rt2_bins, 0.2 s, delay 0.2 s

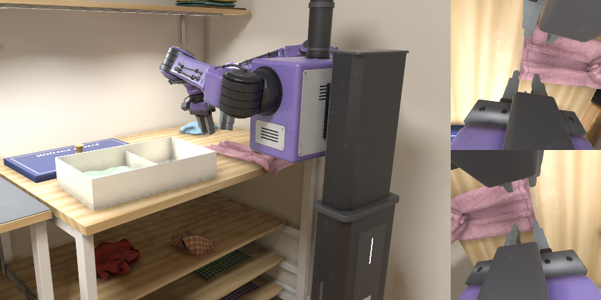R 598 -116 78, -13 22 -97, 99 11 -11, 29. L 593 -24 76, -7 -25 -96, -98 -15 11, 29. Base. Camera -739 906 455, 77 -58 -27, -60 -80 1

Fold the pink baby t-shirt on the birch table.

0 128 128 128 128 128 128 176 128 128 128 128 128 128 176 128 128 128
